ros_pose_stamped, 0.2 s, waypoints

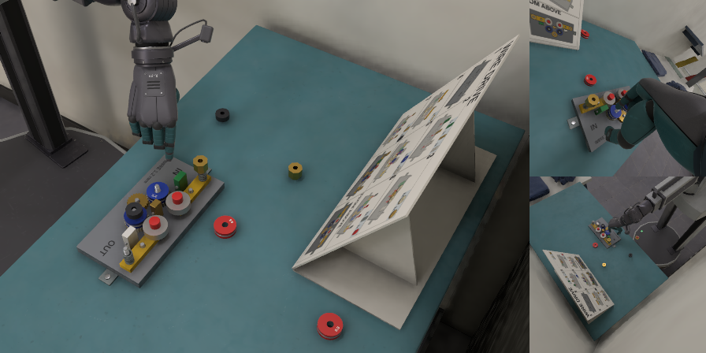R 641 24 103, -1 0 -100, 70 -71 0, 20, tips 15 21 122, 15 75 123, 7 36 87, -9 32 78, -18 32 70. Base. Camera 1230 -417 890, -41 48 -77, 75 66 1
pose: {position: {x: 0.6410, y: 0.0243, z: 0.1034}, orientation: {x: 0.926, y: 0.378, z: -0.005, w: 0.000}}
gripper: {position: 0.0201}
thumb: {thumb_x: 0.0151, thumb_y: 0.0205, thumb_z: 0.1215}
index: {index_x: 0.0151, index_y: 0.0748, index_z: 0.1229}
middle: {middle_x: 0.0067, middle_y: 0.0364, middle_z: 0.0867}
ring: {ring_x: -0.0086, ring_y: 0.0318, ring_z: 0.0784}
little: {little_x: -0.0179, little_y: 0.0323, little_z: 0.0699}
base: {forward: 0.0000, left: 0.0000, turn_left: 0.000}

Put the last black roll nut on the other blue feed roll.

pose: {position: {x: 0.6398, y: 0.0508, z: 0.1026}, orientation: {x: 0.862, y: 0.507, z: -0.001, w: -0.002}}
gripper: {position: 0.0199}
thumb: {thumb_x: 0.0153, thumb_y: 0.0207, thumb_z: 0.1215}
index: {index_x: 0.0150, index_y: 0.0747, index_z: 0.1229}
middle: {middle_x: 0.0067, middle_y: 0.0365, middle_z: 0.0869}
ring: {ring_x: -0.0086, ring_y: 0.0316, ring_z: 0.0778}
little: {little_x: -0.0177, little_y: 0.0320, little_z: 0.0700}
base: {forward: 0.0001, left: 0.0001, turn_left: 0.000}
